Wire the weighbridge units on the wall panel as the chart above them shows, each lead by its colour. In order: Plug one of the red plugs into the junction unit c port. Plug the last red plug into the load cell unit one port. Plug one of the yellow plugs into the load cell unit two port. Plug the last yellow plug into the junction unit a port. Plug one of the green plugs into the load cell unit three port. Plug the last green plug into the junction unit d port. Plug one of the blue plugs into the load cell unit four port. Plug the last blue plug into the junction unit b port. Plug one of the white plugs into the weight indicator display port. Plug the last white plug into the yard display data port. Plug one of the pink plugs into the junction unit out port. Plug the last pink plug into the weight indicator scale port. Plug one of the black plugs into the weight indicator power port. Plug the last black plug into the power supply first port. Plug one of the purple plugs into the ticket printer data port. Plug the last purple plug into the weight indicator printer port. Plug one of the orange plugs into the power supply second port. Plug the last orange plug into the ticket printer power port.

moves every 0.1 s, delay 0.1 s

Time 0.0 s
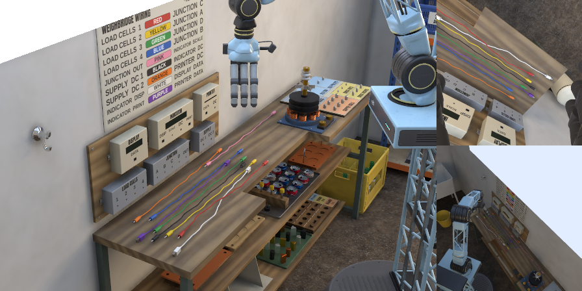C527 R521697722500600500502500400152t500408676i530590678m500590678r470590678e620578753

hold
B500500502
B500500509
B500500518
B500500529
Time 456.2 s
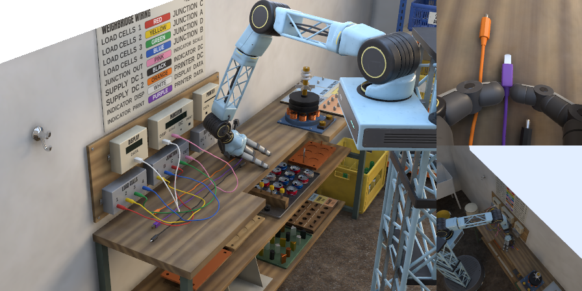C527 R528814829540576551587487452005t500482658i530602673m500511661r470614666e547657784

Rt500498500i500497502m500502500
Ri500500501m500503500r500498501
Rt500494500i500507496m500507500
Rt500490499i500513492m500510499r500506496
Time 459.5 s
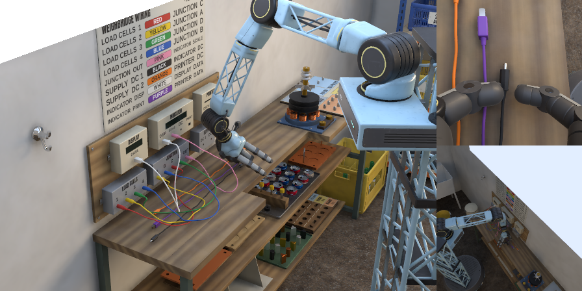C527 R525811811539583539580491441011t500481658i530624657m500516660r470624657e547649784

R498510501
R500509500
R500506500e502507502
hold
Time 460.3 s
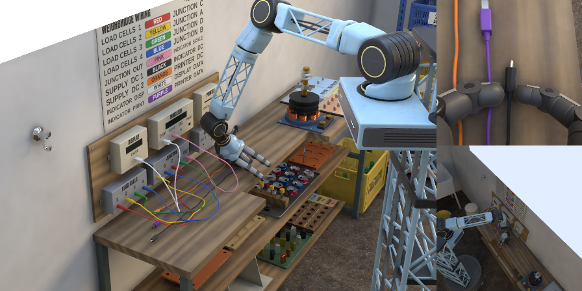C527 R524815812538584539580492440011t500482657i530624657m500516660r470625657e548653785

Rm500495500
Rt500504501m500494500
Rt500499500m500499499
Rt500503498i500497502m500494497r500497503
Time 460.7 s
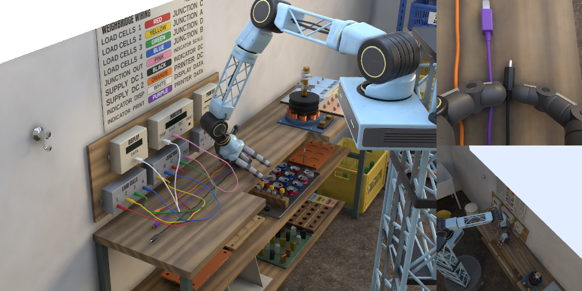C527 R524815812538584539580492440005t500484658i530624657m500513661r470625657e548653785

Ri500495505r500495505
Ri500494505m500494497r500494505
Rt500504498i500494505m500493496r500495504
Rt500505498i500495504m500492496
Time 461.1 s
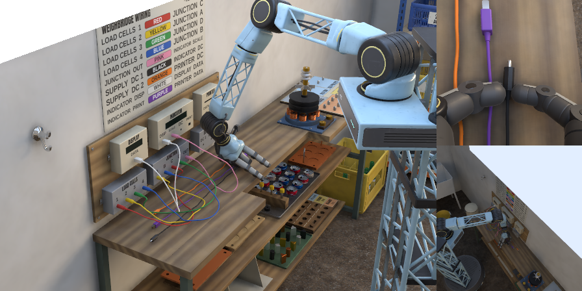C527 R524815812538584539580492440006t500484658i530619661m500512660r470619662e548653785

Ri500494504r500495504
Rt500506497i500494504m500491495r500494504
hold
Rt500507497i500496502m500489495r500496503
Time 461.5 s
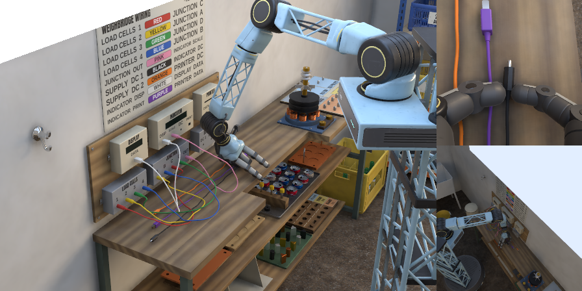C527 R524815812538584539580492440005t500484658i530612666m500512660r470613666e548653785

Ri500497502m500489494r500496503
Rt500508496i500497502m500488493r500495503
Ri500497502m500487493
hold
Rt500509495i500496502m500486492r500494504
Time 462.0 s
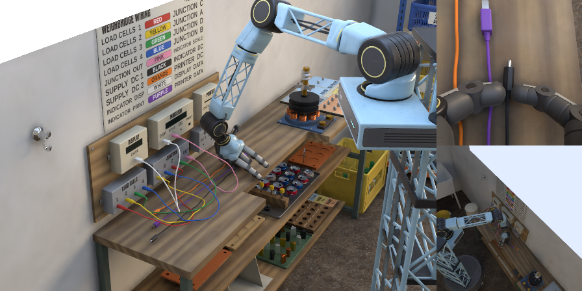C527 R524815812538584539580492441005t500484658i530607670m500512660r470611667e548653785

Rt500510495m500485491
R501501500i500500501r500496503
Rt500511494i500502499m500484490r500497502
R501500500m500483490
R501499500t500512493i500501499m500482489
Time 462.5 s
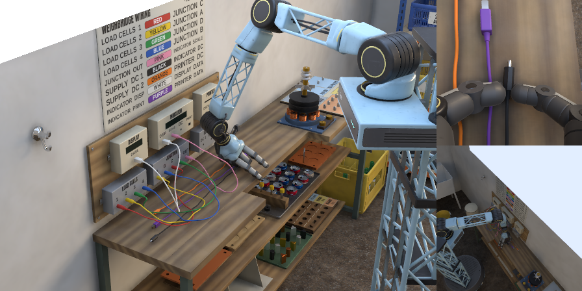C527 R524815812538584539580492441005t500484658i530607670m500512660r470611668e548653785

R501497500
R501493500t500513493m500481488
R503484499
R505475500500499500500t500513492i500499501m500479487r500498501
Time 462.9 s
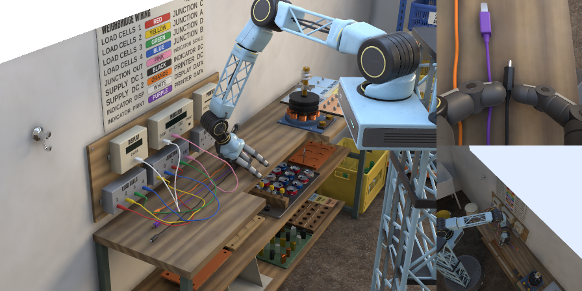C527 R524813811538584539580492441005t500484658i530607669m500512661r470609669e548652785

R508467505501497500500
R511462512502494499500t500514491i500498501m500478486r500498501
R514458520503490499500i500498501m500477485r500498501
R515457526504487499500
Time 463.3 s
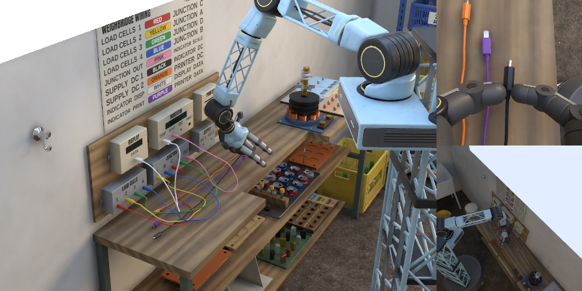C527 R528799814536583543583492445005t500484659i530606671m500512661r470606670e550639785

R516457529505486499500t500515490i500499501m500476484r500498501
R517457530505486499500e517458498
R517456530505487499500t500516489i500498501m500475482r500498501e520460499
R518456531505487499500
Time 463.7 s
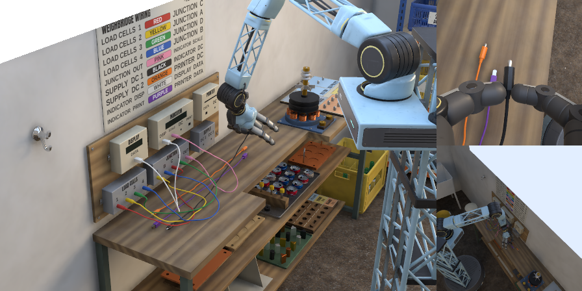C527 R534782826527579555593495463005t500484659i530605671m500512661r470605671e556622784

R517457530505486499500t500517489i500497501m500473482r500498501
R517457530505486499500
R516456530505486499500t500518488i500498501m500472480r500497502
R517456531506486499500
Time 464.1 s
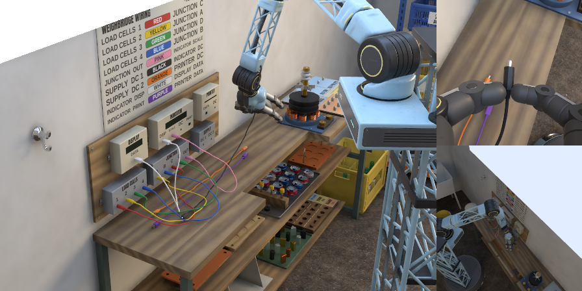C527 R540764839516575564598495481005t500484659i530602673m500512661r470603672e565605783

R517457531506486499500t500519487i500498501m500471479r500497502e531467496
R517457531505486499500e535468497
R518457531505486499500t500520486i500498501m500470477r500498501
R518456531505486499500
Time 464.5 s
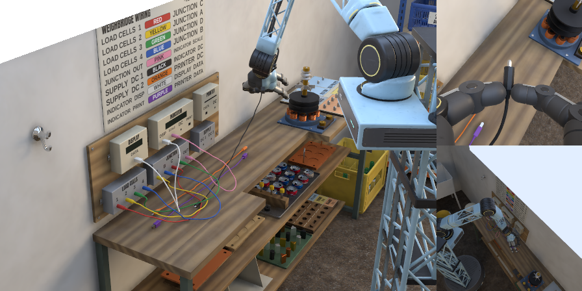C527 R547746852504570571600494500005t500484659i530600673m500512661r470600674e577592781

R517457530505486500500i500498501m500469476r500498501
R516456531505486500500t500521485i500498501m500469475r500498501
R517459530505486500500
R516462528504487500500t500522484i500497501m500468474r500498501
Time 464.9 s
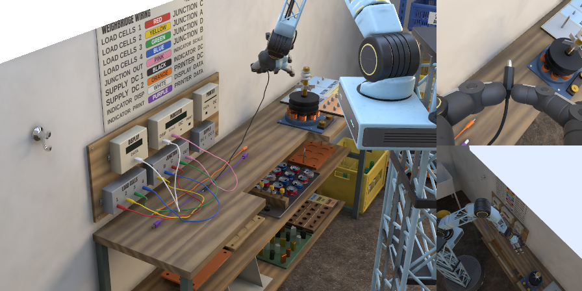C527 R554728864490565576598492519005t500484659i530598674m500512661r470598675e591580779

R513469522504490500500
R509477516503493500500i500498501m500467474r500497501
R504489507501496500500
hold
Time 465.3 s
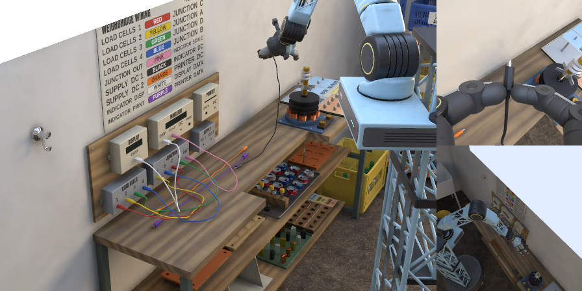C527 R558717872481561576594491531005t500484659i530596675m500512661r470596676e604573777

hold
R499501500501500500500
hold
R500500500
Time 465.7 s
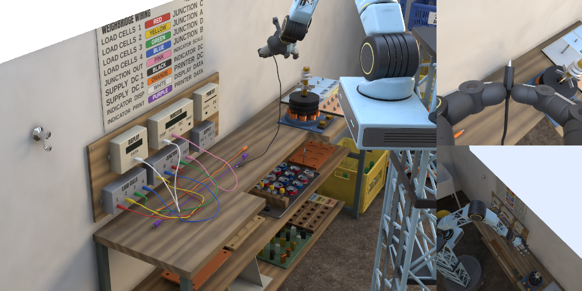C527 R558717873480561577594490532005t500484659i530596676m500512661r470594676e605573776

hold
hold
hold
hold
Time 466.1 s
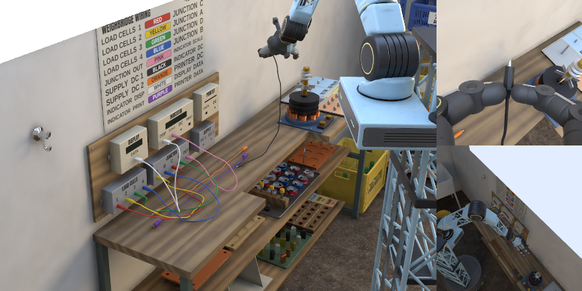C527 R558717873480561577594490532005t500484659i530596676m500512661r470594676e605573777

R499500498
R494503491499498500500t500520486i500499501m500470477
R487507481497496500500t500518488m500473480
R479511470496494500500t500517489m500474482
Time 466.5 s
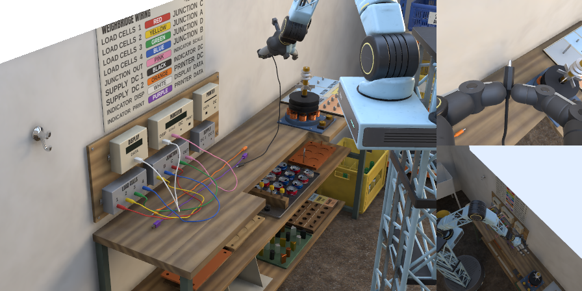C527 R557718870479562576594491534005t500484659i530595676m500512661r470594676e605573777

R474513462495493500500t500516489m500476483
R470515458495492500500t500515490m500477484
R469515457495492501500
R470516456494492501500t500514490m500478485
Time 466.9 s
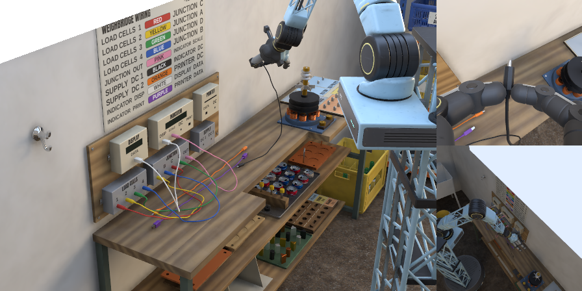C527 R546723855472566569590493543005t500484659i530595676m500512661r470594676e603573776

R470516457494492500500t500514491
R470516457494492500500m500479486
R469516457494491500500
R470516457494491500500
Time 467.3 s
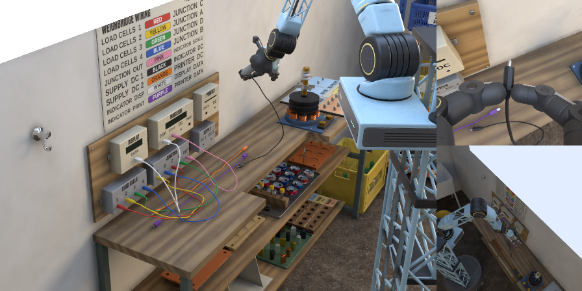C527 R534730837465571561585497553005t500484659i530595676m500512661r470594676e598574776

R470516457494491500500e490508504
R469516456494492501500
R469516457494492501500
R469515457495492500500
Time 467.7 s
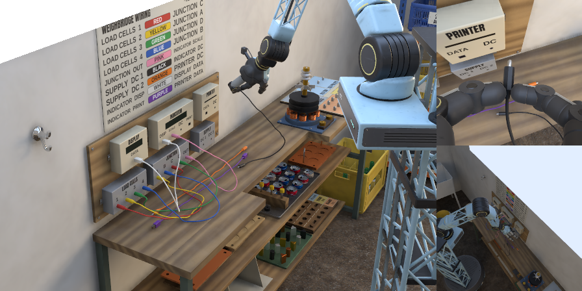C527 R521737820458575550578502563005t500484659i530595676m500512661r470594676e593577777

R470516457495491500500
R470516457495491500500t500513491
R470516458494492500500
R470516457494492500500
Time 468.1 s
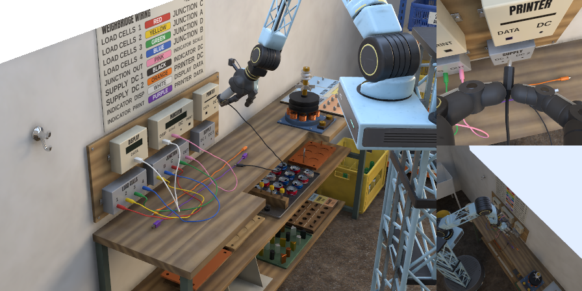C527 R509743802453579540570506571005t500484659i530595676m500512661r470594676e586581778

R469516457494492500500
R470518457494491501500
R471520460494491501500
R472524464494492500500
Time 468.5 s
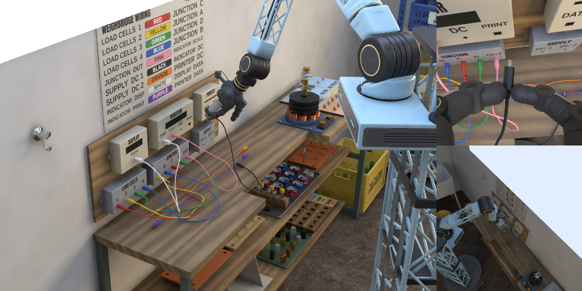C527 R497750784449581528561512578005t500484659i530595676m500512661r470594676e577587778

R471525469495493500500
R471522482497495500500
R472516497498497501500
R475509509499498501500
